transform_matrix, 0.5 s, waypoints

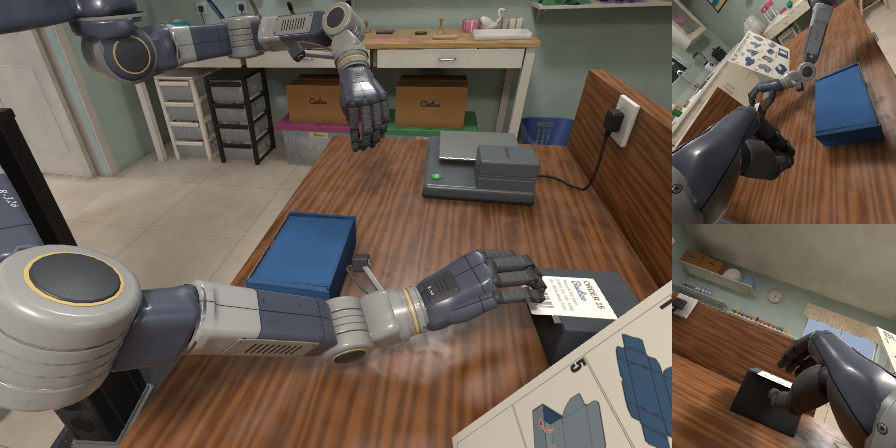R 745 -135 85, 86 29 -43, 45 -3 89, 31, tips 15 23 125, 21 70 125, 4 70 125, -13 70 122, -28 73 109. L 529 157 176, 5 -16 -99, -28 95 -17, 0, tips 13 -40 124, 20 -48 125, 4 -50 125, -13 -51 122, -26 -52 107. Base. Camera 553 -544 448, -9 84 -54, 100 8 -4
right matrix: -0.248 0.453 0.856 0.745 0.956 -0.026 0.291 -0.135 0.154 0.891 -0.427 0.085; gripper: 0.031; thumb: 0.015 0.023 0.125; index: 0.021 0.070 0.125; middle: 0.004 0.070 0.125; ring: -0.013 0.070 0.122; little: -0.028 0.073 0.109
left matrix: -0.960 -0.277 0.050 0.529 -0.281 0.946 -0.164 0.157 -0.002 -0.171 -0.985 0.176; gripper: 0.000; thumb: 0.013 -0.040 0.124; index: 0.020 -0.048 0.125; middle: 0.004 -0.050 0.125; ring: -0.013 -0.051 0.122; little: -0.026 -0.052 0.107
base: 0.000 0.000 0.000

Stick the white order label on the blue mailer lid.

right matrix: -0.246 0.454 0.856 0.764 0.957 -0.027 0.289 -0.135 0.154 0.890 -0.428 0.077; thumb: 0.015 0.023 0.124; middle: 0.004 0.069 0.125
left matrix: -0.960 -0.277 0.050 0.529 -0.281 0.946 -0.164 0.157 -0.001 -0.171 -0.985 0.176; thumb: 0.015 -0.044 0.123; index: 0.021 -0.044 0.123; middle: 0.004 -0.049 0.124; little: -0.025 -0.053 0.107
